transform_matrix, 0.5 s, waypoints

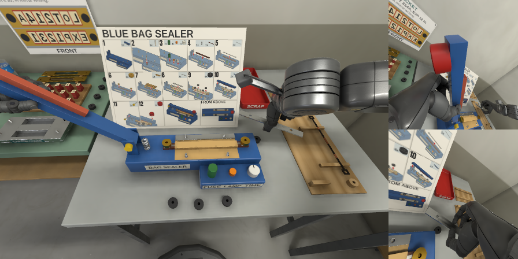R 461 -235 101, 2 0 -100, 85 -52 2, 6, tips 18 32 107, 18 60 108, 7 45 66, -10 41 59, -21 41 54. L 432 269 242, -3 -99 -17, -100 3 0, 16, tips 14 -25 124, 15 -66 126, 6 -45 62, -10 -43 55, -22 -41 51. Base. Head -4 40. Camera 166 -5 446, 63 -5 -77, -7 -100 1
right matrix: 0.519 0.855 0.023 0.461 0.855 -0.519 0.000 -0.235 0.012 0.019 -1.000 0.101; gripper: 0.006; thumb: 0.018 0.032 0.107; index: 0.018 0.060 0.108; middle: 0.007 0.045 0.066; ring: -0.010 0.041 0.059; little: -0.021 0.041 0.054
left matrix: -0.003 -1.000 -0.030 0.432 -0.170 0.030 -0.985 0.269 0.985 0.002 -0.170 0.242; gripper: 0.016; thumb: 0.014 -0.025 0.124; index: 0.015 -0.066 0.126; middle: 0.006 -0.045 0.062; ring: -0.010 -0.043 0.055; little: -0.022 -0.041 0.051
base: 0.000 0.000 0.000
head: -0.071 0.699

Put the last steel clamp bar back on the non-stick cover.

right matrix: 0.188 0.982 0.000 0.408 0.982 -0.188 0.006 -0.109 0.006 -0.001 -1.000 0.101; gripper: 0.000; thumb: 0.017 0.034 0.105; index: 0.019 0.056 0.106; little: -0.021 0.040 0.053
left matrix: -0.003 -1.000 -0.030 0.432 -0.170 0.030 -0.985 0.269 0.986 0.002 -0.170 0.243; gripper: 0.001; thumb: 0.016 -0.040 0.120; index: 0.017 -0.051 0.122; little: -0.021 -0.041 0.051
